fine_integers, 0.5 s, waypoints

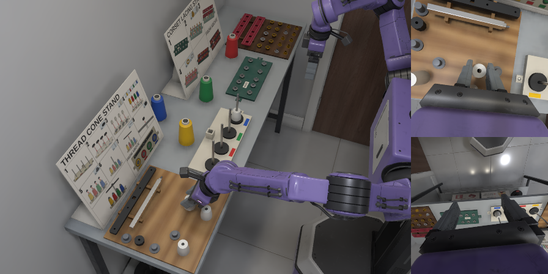R 380 -191 259, 0 0 -100, 0 100 0, 94. L 659 310 61, 54 -5 -84, -9 -100 0, 32. Base. Camera 405 960 1131, 19 -64 -75, -96 -29 0
37957,-19059,25898,31,-31416,-12,9400,65940,30953,6097,29806,-1381,8855,3223,0,0,0

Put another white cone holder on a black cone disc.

37912,-19094,25909,30,-31424,-18,9400,59654,15259,15729,29819,-1388,8835,2716,-1,-3,-2
